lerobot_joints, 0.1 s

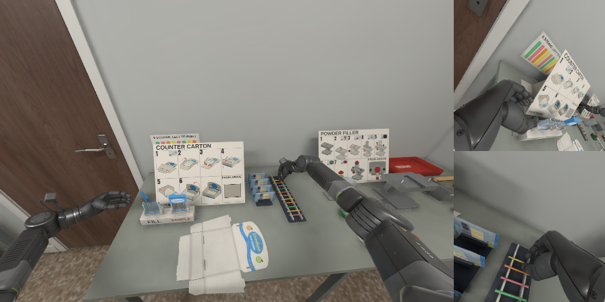R joints 60 41 -52 45 69 -45 8, 658 -424 856, 6 19 -98, 98 -18 2, 2, tips 15 34 124, 16 59 125, 7 44 74, -10 40 66, -22 39 60. L joints 39 39 -18 48 120 -70 -2, 566 317 931, -7 -98 -18, -99 5 14, 30, tips 15 -24 125, 21 -69 126, 4 -69 125, -12 -70 122, -27 -72 109. Torso joints 326. Base. Camera 91 -16 1438, 83 -15 -54, -18 -98 0
{"right_j1.pos": 59.7, "right_j2.pos": 41.2, "right_j3.pos": -52.2, "right_j4.pos": 45.0, "right_j5.pos": 69.1, "right_j6.pos": -44.9, "right_j7.pos": 8.4, "right_grip.pos": 2, "right_thumb_x.pos": 15.2, "right_thumb_y.pos": 34.2, "right_thumb_z.pos": 124.5, "right_index_x.pos": 15.9, "right_index_y.pos": 58.8, "right_index_z.pos": 125.2, "right_middle_x.pos": 6.6, "right_middle_y.pos": 43.5, "right_middle_z.pos": 74.0, "right_ring_x.pos": -10.1, "right_ring_y.pos": 40.4, "right_ring_z.pos": 65.7, "right_little_x.pos": -21.6, "right_little_y.pos": 38.9, "right_little_z.pos": 59.5, "left_j1.pos": 38.5, "left_j2.pos": 39.4, "left_j3.pos": -17.9, "left_j4.pos": 47.5, "left_j5.pos": 120.2, "left_j6.pos": -70.4, "left_j7.pos": -1.5, "left_grip.pos": 31, "left_thumb_x.pos": 15.1, "left_thumb_y.pos": -24.5, "left_thumb_z.pos": 124.5, "left_index_x.pos": 20.9, "left_index_y.pos": -69.4, "left_index_z.pos": 125.5, "left_middle_x.pos": 4.1, "left_middle_y.pos": -69.3, "left_middle_z.pos": 125.4, "left_ring_x.pos": -12.4, "left_ring_y.pos": -70.2, "left_ring_z.pos": 121.6, "left_little_x.pos": -27.5, "left_little_y.pos": -72.0, "left_little_z.pos": 109.4, "t1.pos": 325.6, "forward.pos": 0.0, "left.pos": 0.0, "turn_left.pos": 0.0}

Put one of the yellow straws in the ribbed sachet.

{"right_j1.pos": 59.5, "right_j2.pos": 41.3, "right_j3.pos": -52.3, "right_j4.pos": 45.6, "right_j5.pos": 68.9, "right_j6.pos": -44.9, "right_j7.pos": 8.9, "right_grip.pos": 1, "right_thumb_x.pos": 15.3, "right_thumb_y.pos": 33.9, "right_thumb_z.pos": 124.3, "right_index_x.pos": 15.7, "right_index_y.pos": 58.4, "right_index_z.pos": 125.2, "right_middle_x.pos": 6.6, "right_middle_y.pos": 43.5, "right_middle_z.pos": 74.0, "right_ring_x.pos": -10.2, "right_ring_y.pos": 40.5, "right_ring_z.pos": 65.8, "right_little_x.pos": -21.1, "right_little_y.pos": 39.1, "right_little_z.pos": 59.1, "left_j1.pos": 38.5, "left_j2.pos": 39.4, "left_j3.pos": -17.9, "left_j4.pos": 47.5, "left_j5.pos": 120.2, "left_j6.pos": -70.4, "left_j7.pos": -1.5, "left_grip.pos": 31, "left_thumb_x.pos": 15.3, "left_thumb_y.pos": -24.6, "left_thumb_z.pos": 124.5, "left_index_x.pos": 20.9, "left_index_y.pos": -68.8, "left_index_z.pos": 125.7, "left_middle_x.pos": 4.1, "left_middle_y.pos": -69.2, "left_middle_z.pos": 125.4, "left_ring_x.pos": -12.4, "left_ring_y.pos": -70.1, "left_ring_z.pos": 121.7, "left_little_x.pos": -27.4, "left_little_y.pos": -71.4, "left_little_z.pos": 109.4, "t1.pos": 325.6, "forward.pos": 0.0, "left.pos": 0.2, "turn_left.pos": 0.0}
